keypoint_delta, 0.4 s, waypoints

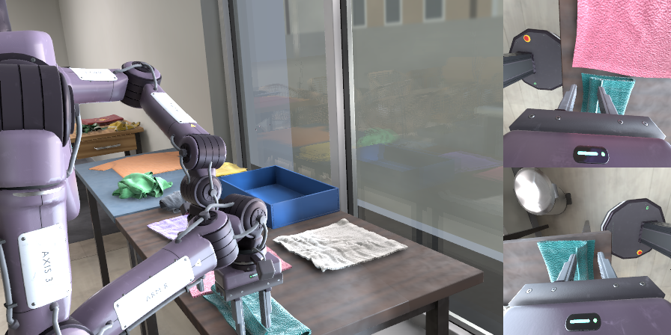R -38 497 810, 0 100 0, -89 0 -45, 40. L -128 497 988, 0 100 0, 89 0 45, 40. Base. Camera 544, -2 25 97, 100 8 0

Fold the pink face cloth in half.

R505468503499501500499500500 L505469503499500500499500500 B500500500
